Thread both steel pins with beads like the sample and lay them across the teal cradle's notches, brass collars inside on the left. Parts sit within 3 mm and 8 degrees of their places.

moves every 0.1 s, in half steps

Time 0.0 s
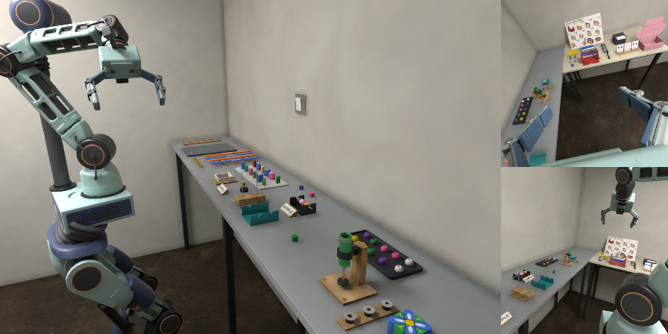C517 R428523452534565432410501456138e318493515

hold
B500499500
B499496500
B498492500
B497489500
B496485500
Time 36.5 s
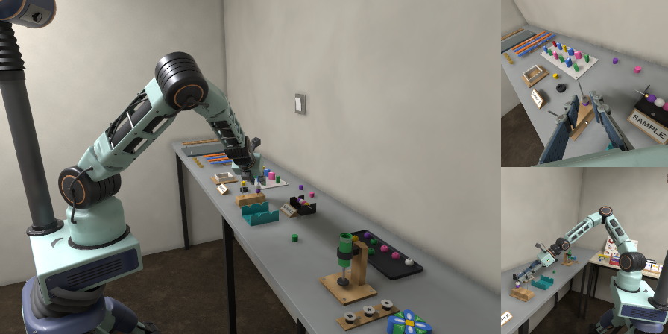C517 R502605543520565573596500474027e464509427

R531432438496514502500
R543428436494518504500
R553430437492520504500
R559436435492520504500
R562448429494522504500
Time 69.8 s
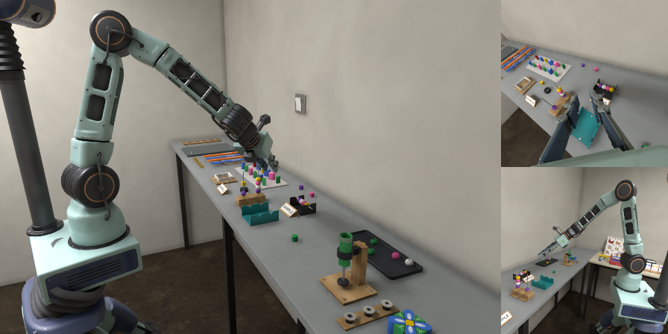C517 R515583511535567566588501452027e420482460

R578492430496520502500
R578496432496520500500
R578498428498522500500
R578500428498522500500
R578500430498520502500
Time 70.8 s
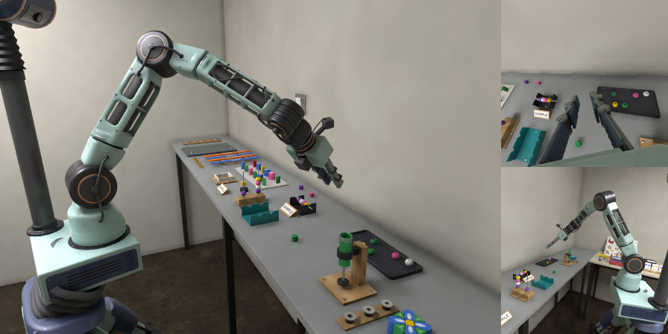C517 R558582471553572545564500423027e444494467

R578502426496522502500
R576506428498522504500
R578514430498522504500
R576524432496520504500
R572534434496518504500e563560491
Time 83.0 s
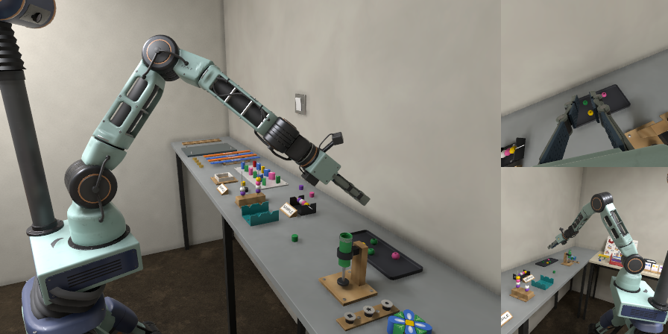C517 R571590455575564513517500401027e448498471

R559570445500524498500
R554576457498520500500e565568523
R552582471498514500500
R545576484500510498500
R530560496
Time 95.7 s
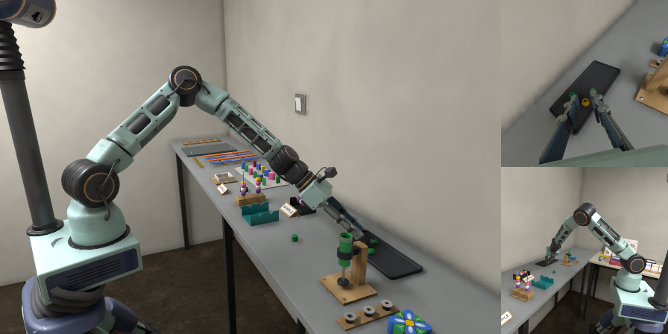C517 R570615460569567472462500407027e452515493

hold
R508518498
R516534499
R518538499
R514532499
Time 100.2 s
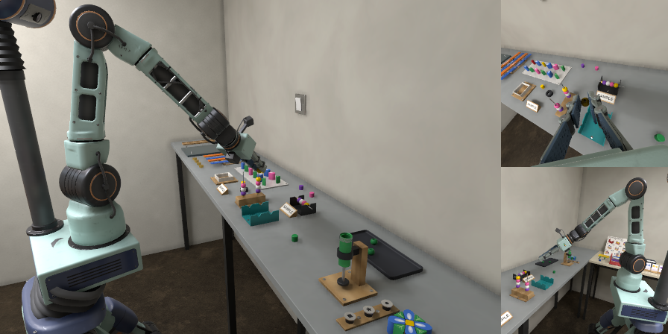C517 R502585517542565564584499446019e411480454

R437518547498464502500
R437518547498464502500
R440518545498468502500
R454514536498476502500
R469508524498484502500
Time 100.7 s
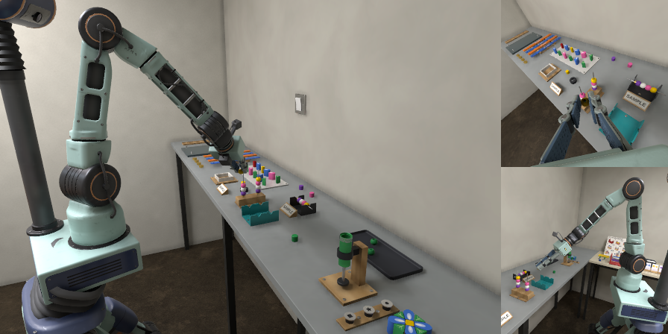C517 R487589529522567571596500471019e413481459

R483504511
R494502504500496500500
hold
hold
R507500520
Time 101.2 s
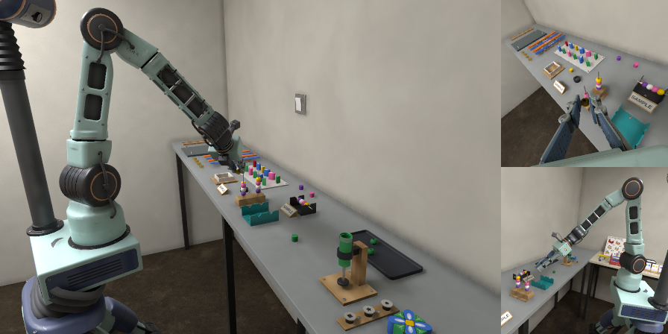C517 R486589531519567572597500474019e413481460

R514500541
R515504551
R514502547
R510502537
R507504522
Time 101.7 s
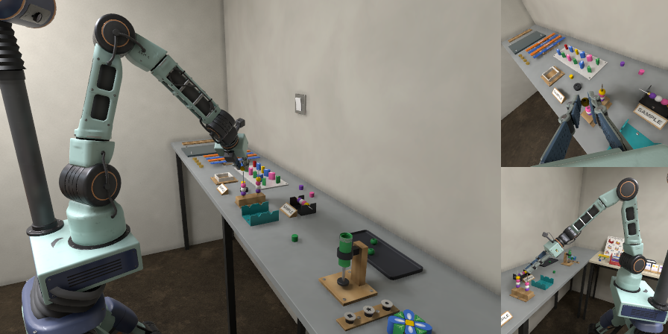C517 R490590542519567572597500474019e416483467

R503508510
R502510504
R500514502
R498520500
R496536500
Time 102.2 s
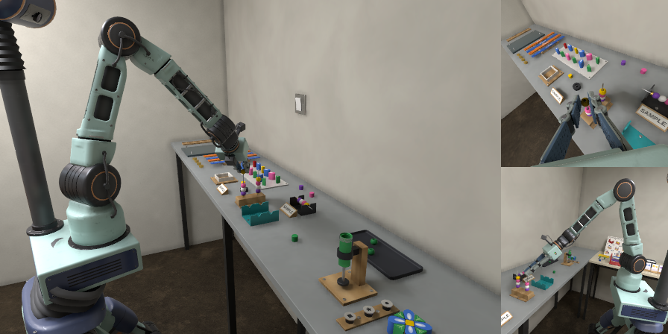C517 R490594543519567572597500474019e418485471

R496546502
R496544502
R498530500
R498514500
R500504500
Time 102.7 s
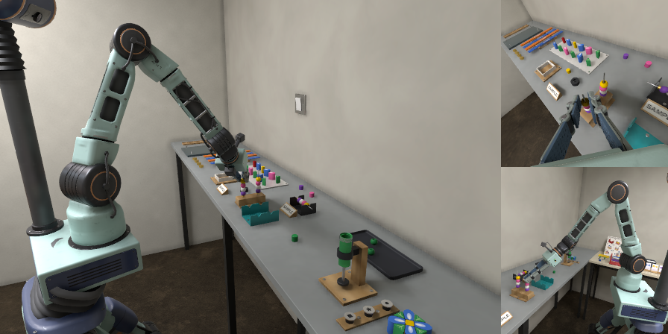C517 R489603543519567572597500474019e422488476

hold
hold
R500500500500502500510
R500500500500502500508
hold
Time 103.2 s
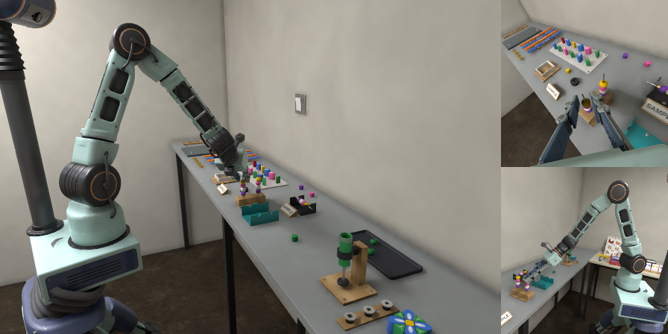C517 R489603543520567572596500473027e422488476

hold
hold
R500498498
R498496496
R498494494
R498494494
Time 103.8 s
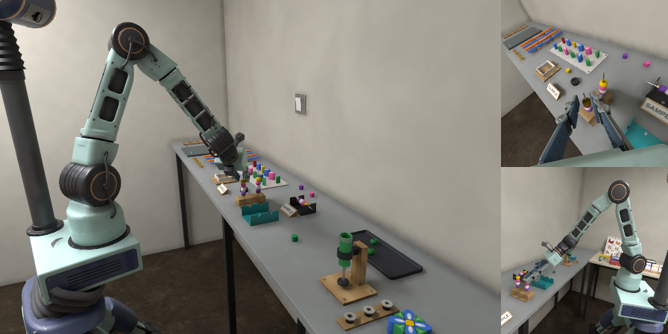C517 R489602542520567572596500473027e422487475

R498494494
R498494494
R498494494498494494500
R498494492497486486500
R498494492492476470500
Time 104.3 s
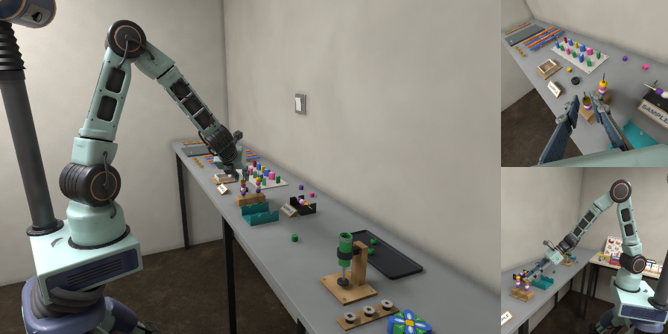C517 R488600541520567572597494478027e421486473

R498496494488464455500
R498496496485456449500
R498494494485454445500e486496499
R496494494485454445500
R496496494483454447500
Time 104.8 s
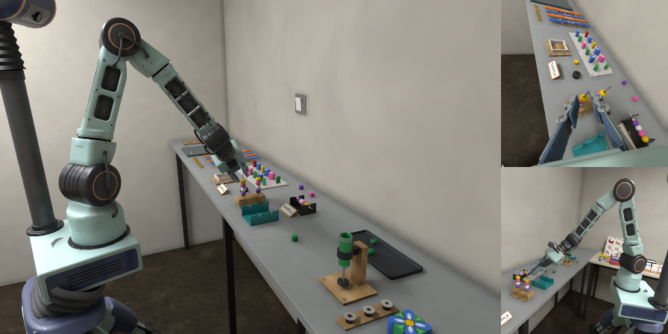C517 R488599539523567571584450520027e417485472

R498496494483456447500
R496496494481454445500
R496494494481454445500
R496496494481454447500
R496498494481454447500
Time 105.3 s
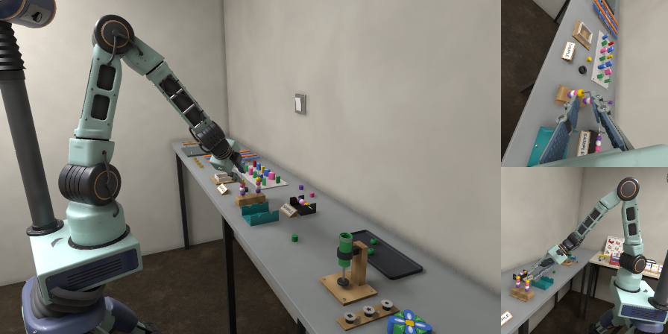C517 R487598537527568569533427559027e415483469

R494496494481454449500
R494496494479454449500
R496496494479454447500
R496498494479454447500
R494498494477454447500
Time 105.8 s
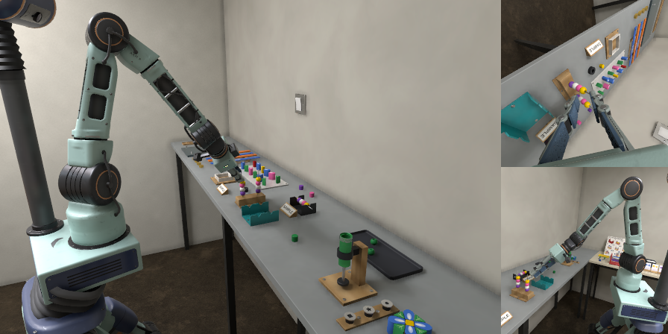C517 R485597535530568567468441574027e412482467

R494498494477454449500
R494498496477454449500
R494498494477454449500
R492498494477454449500
R494498494480464459500
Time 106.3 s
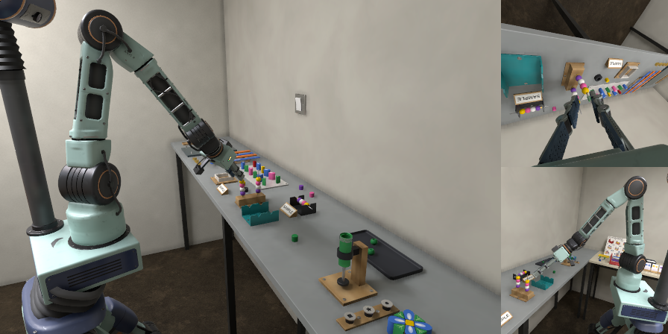C517 R484596534533568565419485557027e409481464

R494498496485476473500
R496500496493486486500
R498500498
hold
hold
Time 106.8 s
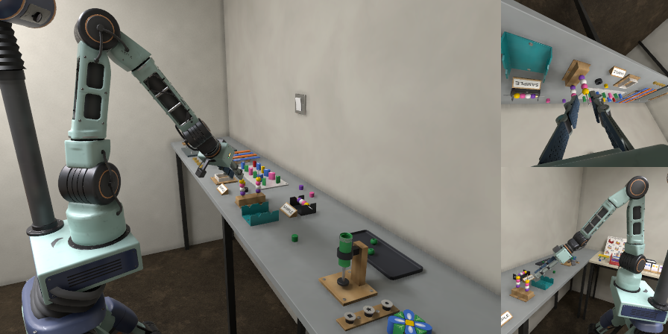C517 R483596533534568565412499547027e409481462

R505502516500500500496
R512504531500500500491
R516504541e502512544
R514502539500500500495
R510502531
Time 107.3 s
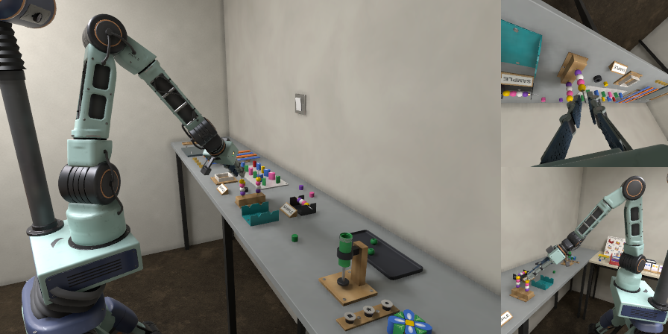C517 R486597541534568565412499547016e409483470

R511502523
R507500516
R505500512
R504500506
hold
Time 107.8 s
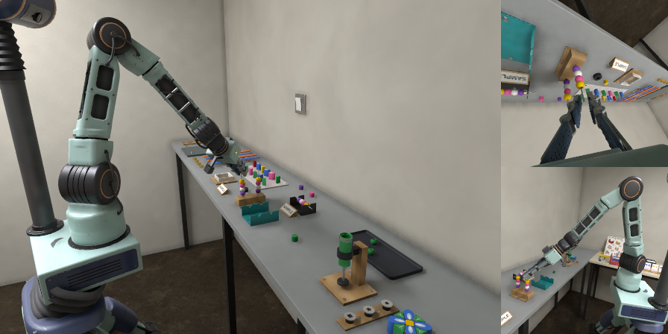C517 R488597545534568565412499547016e410484474

hold
R500500500500500500484
hold
hold
hold
hold
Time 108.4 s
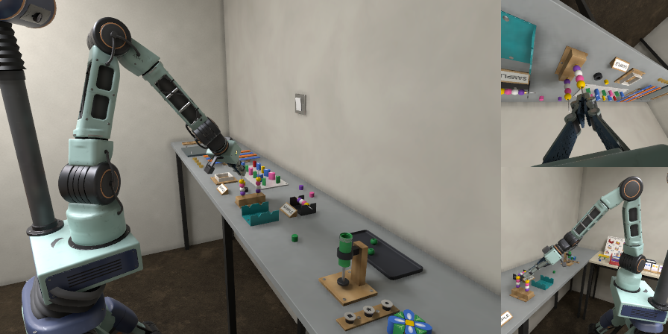C517 R488597545534568565412500547002e410484474

hold
R496498500
R496490500
R496478500
R496468502
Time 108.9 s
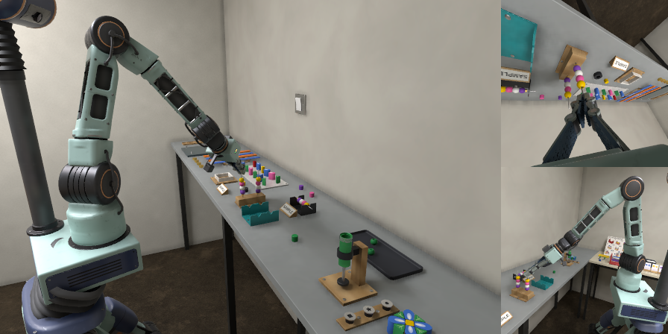C517 R488595545535568564412500547001e409483472

R496462502
R498460502
R498464500
R500478498
hold
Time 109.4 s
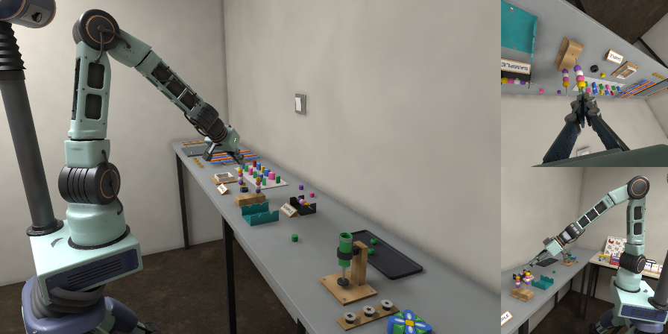C517 R487586545534568565412499547001e408481463

hold
hold
R502490496502504504500
R503482490503508512500
R507484480509516522500
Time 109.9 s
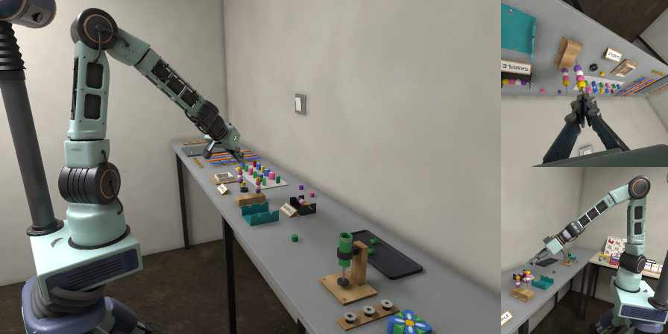C517 R487584544533569565413495549001e407480461

R511492473513522529500
R514498465514526535500
R514506457516528541500
R519516449516530543500
R521522445514530541500
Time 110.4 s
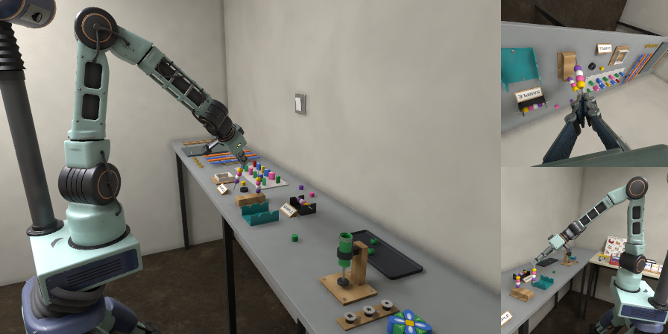C517 R491584533526569568436460566001e410481460

R521530443512530541500
R521536441512530543500
R523540439512530543500
R523540437510532543500
R523536439508530542500
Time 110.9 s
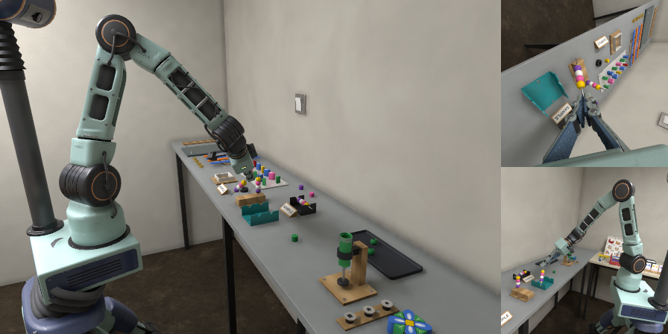C517 R497594517519569570479434572001e420485469

R521534441508530542500e556530537
R521538443508532544500
R521536447508532542500
R521536449506532542500
R518536455506530544500
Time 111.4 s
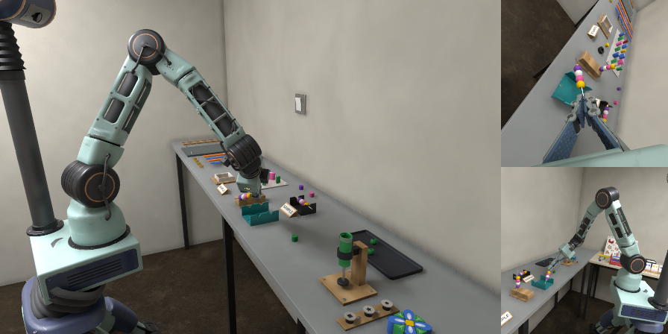C517 R503604501511570571529429564001e437493476

R512534465506530544500
R509534472504532544500
R507530484502530542500
R502528496502530542500
R500524500502528540500
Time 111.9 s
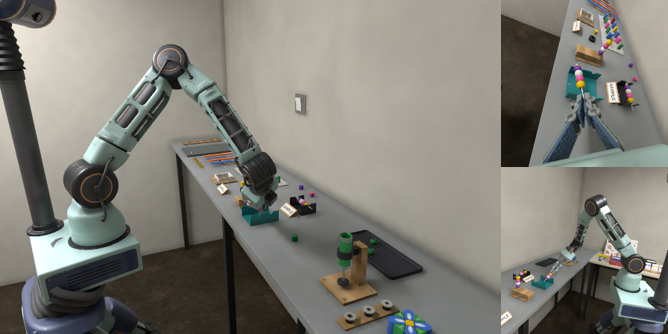C517 R505613495503569572572449546001e450503478

R500520500500524534500e521524513
R502512500501518526500
R500508502499512516500
R500504500500506508500
hold
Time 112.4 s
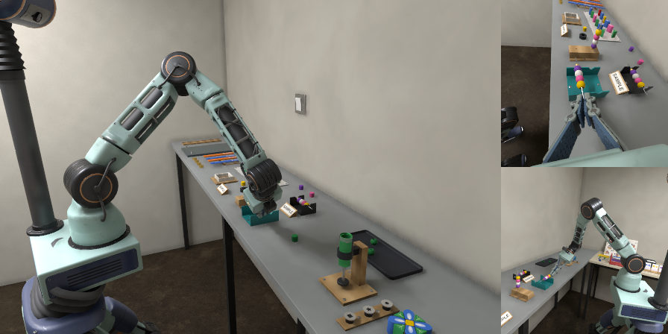C517 R505616495499569572588466534001e453506480

hold
hold
R500514502500502500500
R500528504500504500500
R500526504
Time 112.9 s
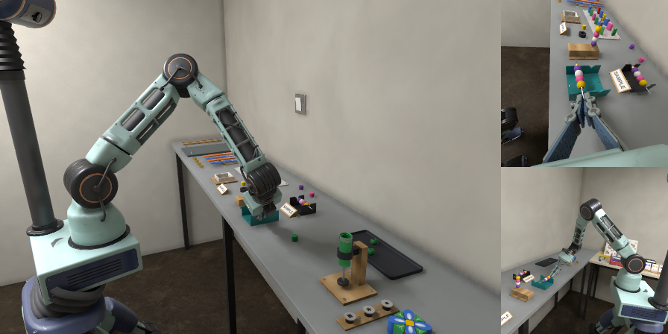C517 R505619496500569572588466532001e455508480

R500518502500502500500
R500516500
R500514498
hold
hold
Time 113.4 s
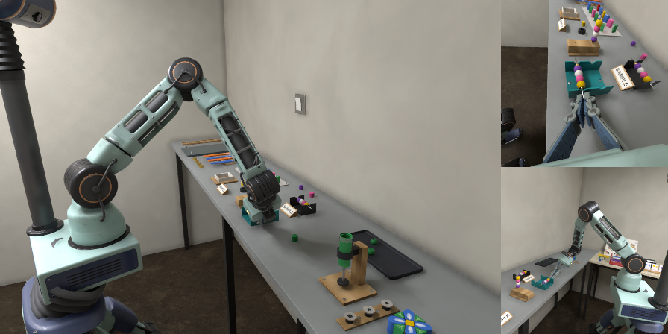C517 R505623496500569573588466532001e457510481

R500502500
hold
R500502500500500500510
hold
hold
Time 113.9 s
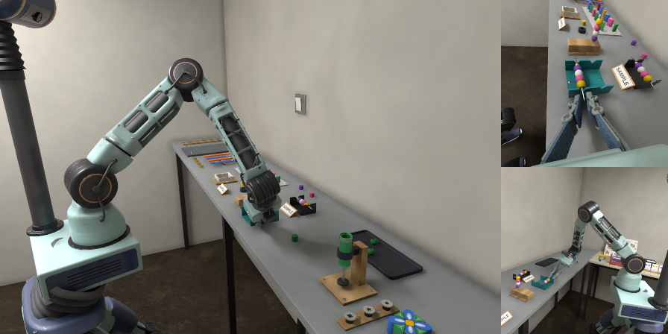C517 R505623496500569573588466532016e457511481

hold
hold
hold
R505482488
R509462478
R505450484499494490500e474472491
